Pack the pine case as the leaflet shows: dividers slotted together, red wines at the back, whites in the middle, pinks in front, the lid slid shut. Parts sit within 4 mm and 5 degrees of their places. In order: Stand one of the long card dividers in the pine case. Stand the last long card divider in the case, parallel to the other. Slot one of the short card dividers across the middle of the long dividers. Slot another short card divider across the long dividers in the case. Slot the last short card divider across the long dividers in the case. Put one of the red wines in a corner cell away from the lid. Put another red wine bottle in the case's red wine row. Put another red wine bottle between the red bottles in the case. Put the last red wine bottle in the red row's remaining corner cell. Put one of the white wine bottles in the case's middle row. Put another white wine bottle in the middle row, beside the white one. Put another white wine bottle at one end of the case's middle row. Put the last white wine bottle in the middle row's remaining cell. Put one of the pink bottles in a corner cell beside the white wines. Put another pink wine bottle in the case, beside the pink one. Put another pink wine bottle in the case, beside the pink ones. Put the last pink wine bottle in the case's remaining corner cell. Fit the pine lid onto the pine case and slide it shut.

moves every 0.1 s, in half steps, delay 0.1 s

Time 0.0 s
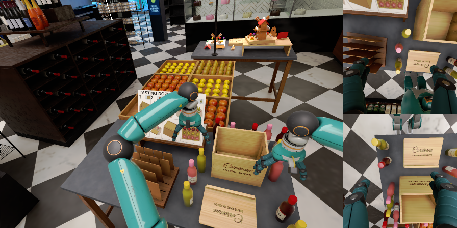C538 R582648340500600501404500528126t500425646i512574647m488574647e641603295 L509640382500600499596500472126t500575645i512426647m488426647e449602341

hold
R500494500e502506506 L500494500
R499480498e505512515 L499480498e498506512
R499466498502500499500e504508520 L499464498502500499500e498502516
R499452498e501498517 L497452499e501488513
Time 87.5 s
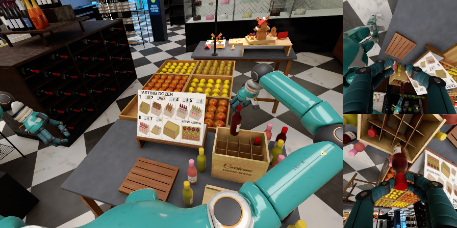C538 R568634418489591541402498478017t500483644i512518646m488517646e596595324 L377620379549587505488500599026t500522646i512479647m488479647e337585303

R500604500
R499604498e504514500
R499604498e502512504
R499600498
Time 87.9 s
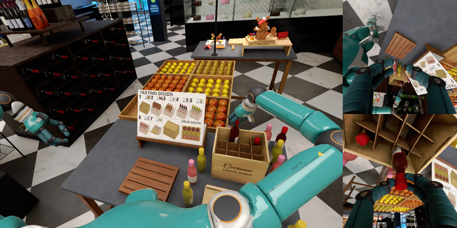C538 R568655418489591540402498478017t500483644i512518646m488517646e597597323 L377620379549587506488500599026t500522646i512479647m488479647e337585303

R502584499
R499572498
R499550498
R499532498
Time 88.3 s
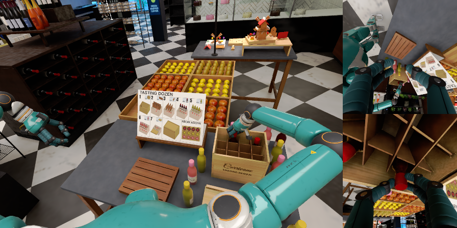C538 R568676418488591540402497478017t500483644i512518646m488517646e597603326 L377620379549587505488500599026t500522646i512479647m488479647e337585303

R500514500
hold
hold
hold
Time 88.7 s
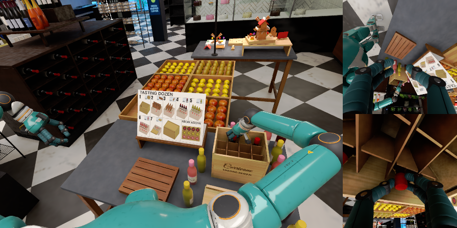C538 R568679418488591540402497478017t500483644i512518646m488517646e597603327 L377620379549587506488500599026t500522646i512479647m488479647e337585303

R499500498
R499502498m500480491
hold
hold
hold
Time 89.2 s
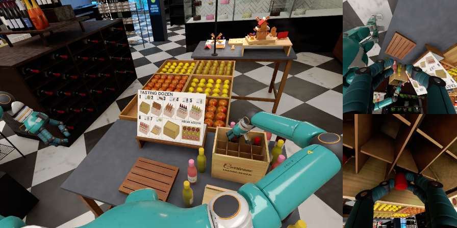C538 R568680418488591540402497478017t500483644i512518646m488517646e597604327 L377620379549587506488500599026t500522646i512479647m488479647e337585303

R498500501t500512495i500489496m500490496
Rt500501500i500499500m500500501
Rt500499500i500501500m500501500
Rt500499500i500502500m500502500
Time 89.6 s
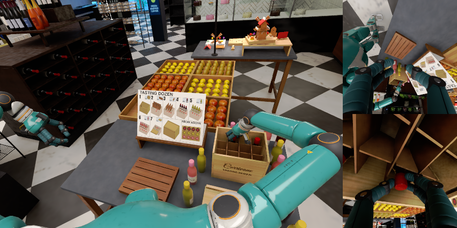C538 R567680418488591540402497478020t500482645i512519647m488518646e597604327 L377620379549587506488500599026t500522646i512479647m488479647e337585303

hold
hold
R501484497
R501456493
R509434490500502500500m500499499
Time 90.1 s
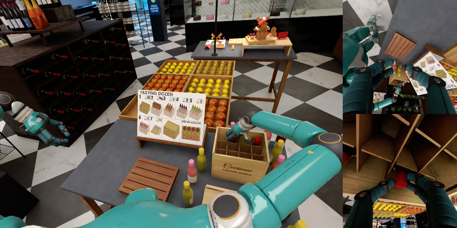C538 R568677418488591540402497478023t500480645i512520646m488520646e597603327 L377620379549587505488500599026t500522646i512479647m488479647e337585303

R522430486500506500500
R550446494500514500500t500499500m500501500
R583474506500526500500t500498501
R606496513502534499500i500501500m500502501
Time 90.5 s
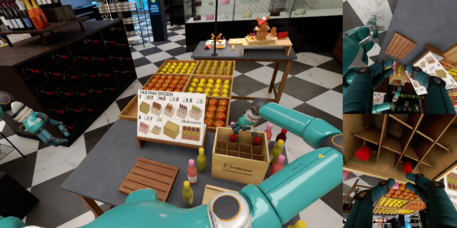C538 R578664416493591542401497489023t500480645i512520646m488520646e599599320 L377620379550587506488500599026t500522646i512479647m488479647e337585303

R616502517502538499500t500498501
R619500518501538497500
R617500519503538497500e495502518
R619502518503540497500e492508523
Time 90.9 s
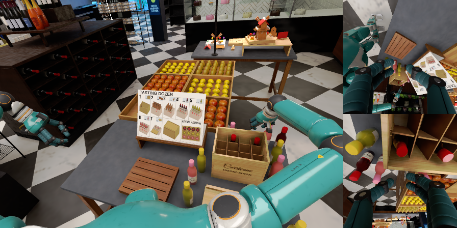C538 R601665420504590543401498514025t500479646i512521646m488521646e599600321 L377620379549587506488500599026t500522646i512479647m488479647e337585303

R617500519503540497500e490514533
R617502519501538497500
R613504519501536497500
R593516514500532496500
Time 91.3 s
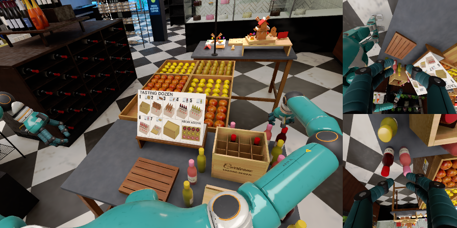C538 R628665424517590540409499542025t500478646i512521646m488521646e596603328 L377620379549587505488500599026t500522646i512479647m488479647e337586304

R560534509500520496500
R531534506501510497500
hold
R503502501
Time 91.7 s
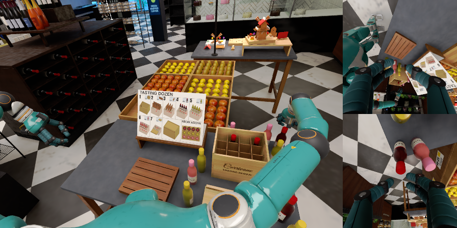C538 R640671426524589538416500554025t500478646i512521646m488521646e592610337 L377620379549587505488500599026t500522646i512479647m488479647e336586303

hold
hold
R500524500t500495500i500504500m500505500
R501544502
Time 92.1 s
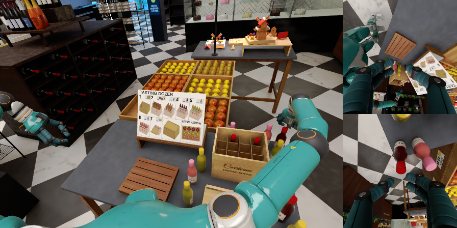C538 R640671426524589538416500554026t500478646i512521646m488521646e592610338 L377620379549587506488500599026t500522646i512479647m488479647e337586303

R501550502
R499544503i500502500
R500526500
R500510500
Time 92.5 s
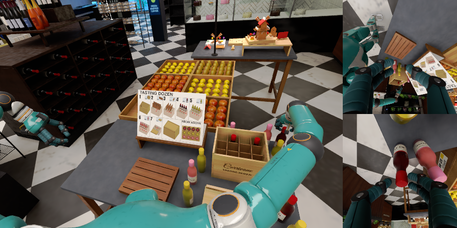C538 R640681427524589538416500554035t500474646i512525647m488525646e592615339 L377620379549587505488500599026t500522646i512479647m488479647e337586303

hold
hold
Rt500505500i500496500m500496500
Ri500495500m500495500
Rt500505500
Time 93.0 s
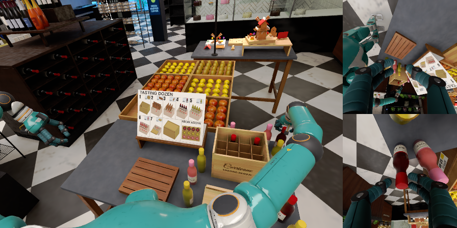C538 R640682427524589538416500554031t500476646i512524647m488524646e592616339 L377620379549587506488500599026t500522646i512479647m488479647e337586303

Rt500505500i500495500m500495500
Rt500505500i500495500m500495500
Rt500505500i500495500m500495500
Rt500501500i500499500m500499500
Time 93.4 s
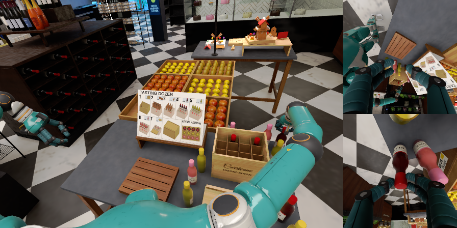C538 R640682427524589538416500554022t500480646i512520647m488520647e592616339 L377620379549587506488500599026t500522646i512479647m488479647e337586303

Rt500511495i500492497m500493497
R500500500t500521490i500484494m500485494
Rt500527486i500478491m500479491
R500496500
R500484500
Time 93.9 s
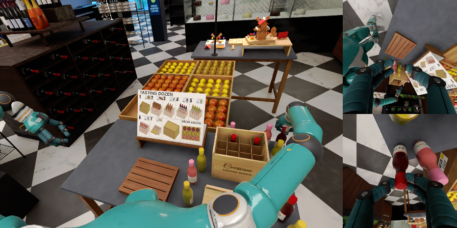C538 R640682427524589538416500554018t500483645i512518646m488518646e592616339 L377620379549587505488500599026t500522646i512479647m488479647e337586303

R500470500
R500452500i500479491m500479491
R498444501
R500462500
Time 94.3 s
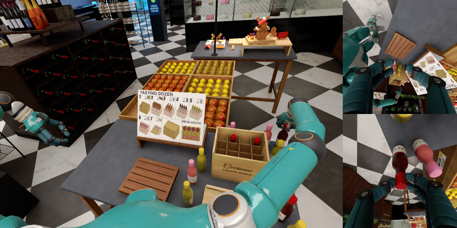C538 R640673427524589538416500554017t500484645i512518646m488518646e592612338 L377620379549587506488500599026t500522646i512479647m488479647e337586303

hold
R498500501
hold
R499492498
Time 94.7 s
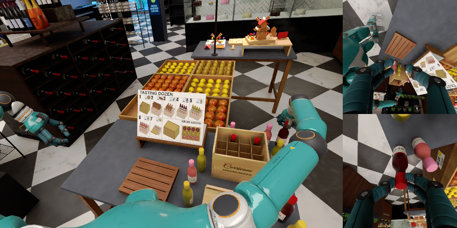C538 R640672427524589538416500554017t500484645i512518646m488518646e592612338 L378620379549587505488500599026t500522646i512479647m488479647e337586303

R495468498
R490438498
R485406496500498500500e502454488
R481388495e496448491
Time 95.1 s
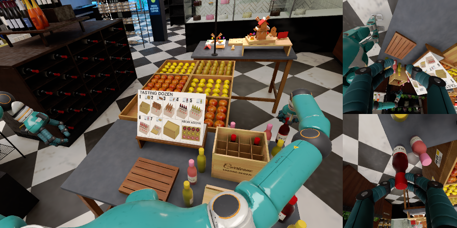C538 R639663426524589538416500554017t500484645i512518646m488518646e592609337 L378620379549587506488500599026t500522646i512479647m488479647e337586303

R478380494500498500500e496452495
R472384495499496503500e491460493
R457392490499494503500e497460488
R440398487500492500500e504462474
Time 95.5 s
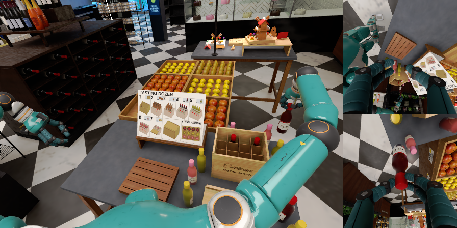C538 R631634425522589539414499551017t500484645i512518646m488518646e591596333 L378620379549587505488500599026t500522646i512479647m488479647e337585303

R418424481498490501500e508468464
R398446476499486503500
R387474475499484503500
R387492475499484503500
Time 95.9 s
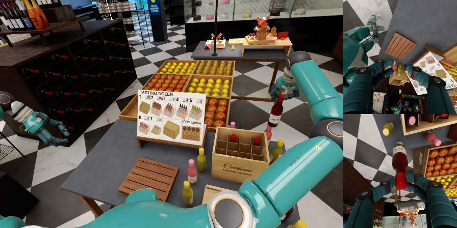C538 R614622420519590540410499543017t500484645i512518646m488518646e593591327 L377620379549587506488500599026t500522646i512479647m488479647e337585303

R389498476499486503500
R396500477499486503500
R414500483499488503500
R435500487499492503500
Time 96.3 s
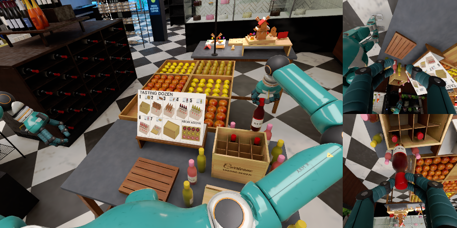C538 R588622415513590542406499533017t500484645i512518646m488518646e596590320 L377620379549587505488500599026t500522646i512479647m488479647e337585303

R459500491499494503500
R478500494
R488500497498498501500
hold
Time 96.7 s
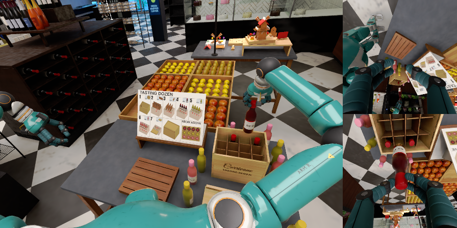C538 R582623413512590541405498530017t500484645i512518646m488518646e596590320 L377620379549587505488500599026t500522646i512479647m488479647e337585303

R496500500
R500504500
R500506500
R500506500
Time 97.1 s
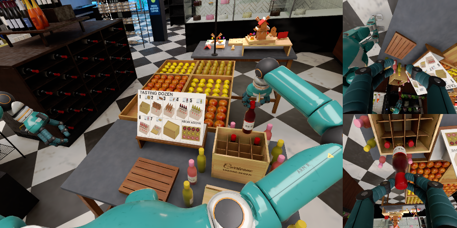C538 R582624413511590541405498530017t500484645i512518646m488518646e596590320 L377620379549587506488500599026t500522646i512479647m488479647e337585303

R499504498
R499504498
hold
hold
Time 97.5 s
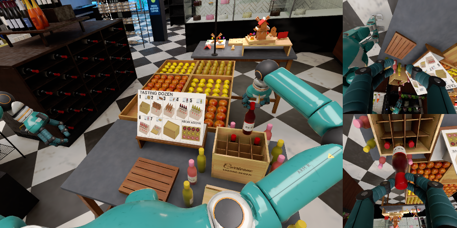C538 R582625413511591541405498530017t500484645i512518646m488518646e596591320 L377620379549587506488500599026t500522646i512479647m488479647e337585303

Rt500524488i500478490
hold
R500502500
R499528498
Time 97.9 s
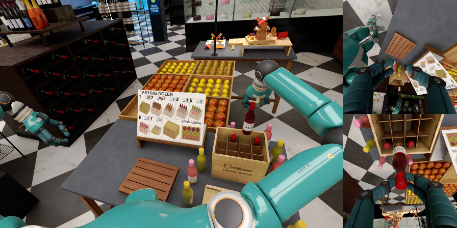C538 R582625413511590541405498530017t500484645i512518646m488518646e596591320 L377620379549587506488500599026t500522646i512479647m488479647e337585303

R498560496500498500500
R498586496
R499598498
R499604498
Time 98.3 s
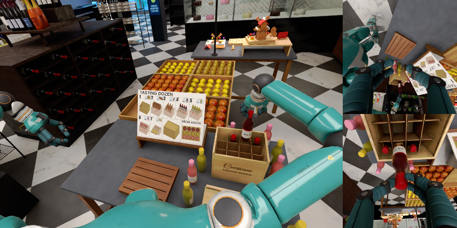C538 R581640413511591541404498529017t500484645i512518646m488518646e598593318 L377620379549587505488500599026t500522646i512479647m488479647e337585303

R500604500e503512503
R500602500e503510512
R499598498e499514513
R498590496e499518518
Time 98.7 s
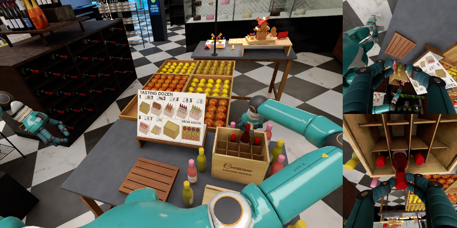C538 R581666413511591541404498529017t500484645i512518646m488518646e598597320 L377620379549587505488501599026t500522646i512479647m488479647e337585303

R500564500
R500544500
R499530498
R499516498
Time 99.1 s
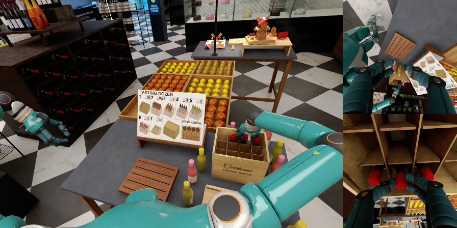C538 R581677413510591541404498529017t500484645i512518646m488518646e598599322 L377620379549587506488500599026t500522646i512479647m488479647e336586303

hold
hold
hold
R501498497
R500500496
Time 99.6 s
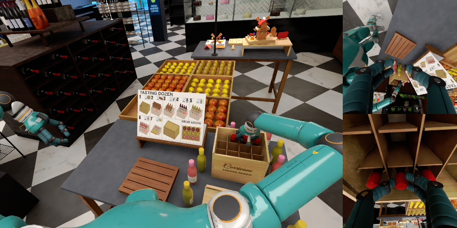C538 R581679413510591541404498529017t500484645i512518646m488518646e598600323 L377620379549587506488500599026t500522646i512479647m488479647e337586303

R499504498
R499504498
R499502498
hold
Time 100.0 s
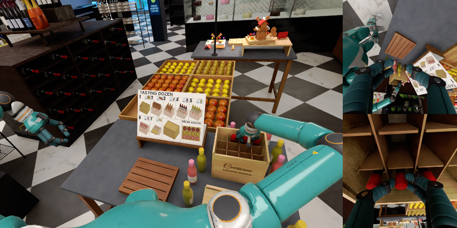C538 R581680413510591541404498529017t500484645i512518646m488518646e598600323 L377620379549587505488500599026t500522646i512479647m488479647e337586303

hold
R500500500t500512495i500489496m500489496
Rt500499500i500499500m500499500
Rt500499500i500501500m500501500
Rt500498500i500502500m500502500
Rm500502500
hold
R499486498
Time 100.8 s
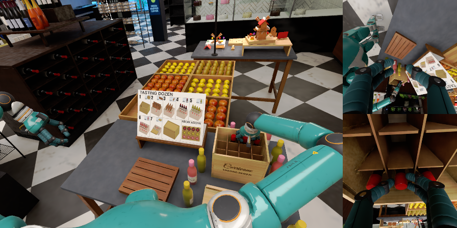C538 R581680413510591541404498529023t500480645i512520646m488521647e598600323 L377620379549587505488500599026t500522646i512479647m488479647e337586303

R498458494
R497436488499504498500
R495428483497512499500t500499500m500499500
R493440479496528500500t500498500
